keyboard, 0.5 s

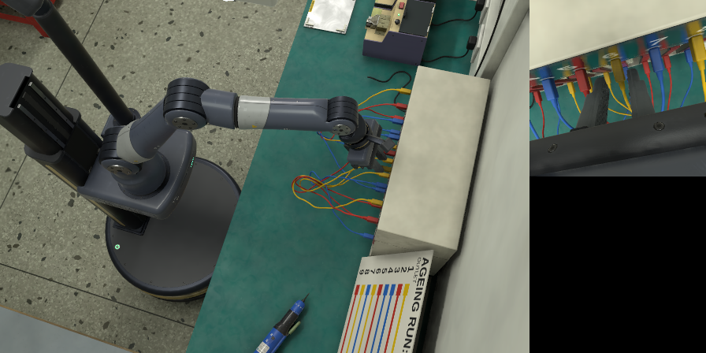R 144 1246 517, 43 89 -14, -30 -1 -95, 24. Base. Camera 2248, -11 92 37, 99 11 0

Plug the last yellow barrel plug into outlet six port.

> a65 r13 w45 z36
